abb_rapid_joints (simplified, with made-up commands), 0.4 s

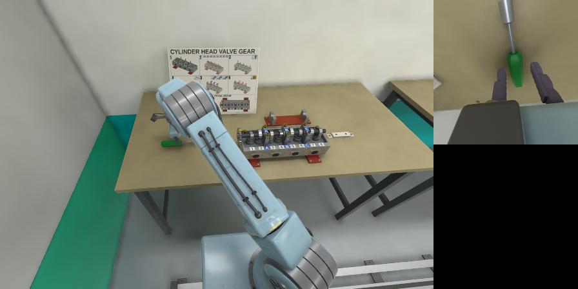R joints -38 55 -18 74 1 64 89, 612 305 57, 0 0 -100, -100 -1 0, 38. Torso joints 490. Base. Camera 17 179 674, 64 -5 -76, -8 -100 0
MoveAbsJ [-38.4,54.6,-17.9,73.6,0.6,63.6,89.4], v10, fine, tool0;
g_MoveTo 38.5;
Set_torso [490.3];
Set_base [0.0,0.0,0.0];

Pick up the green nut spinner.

MoveAbsJ [-38.3,54.5,-17.9,73.7,0.7,63.6,89.3], v150, fine, tool0;
Set_base [0.0,58.9,0.0];
